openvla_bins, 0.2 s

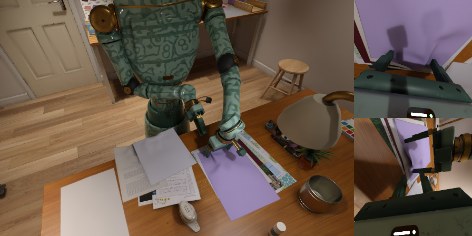R 120 65 845, 35 90 -24, 16 -31 -94, 34. L 182 145 823, -5 58 81, -92 29 -26, 97. Base. Camera 695, -3 -72 -69

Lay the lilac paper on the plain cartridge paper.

137 131 130 128 128 128 78 128 128 128 128 128 128 223 128 128 128
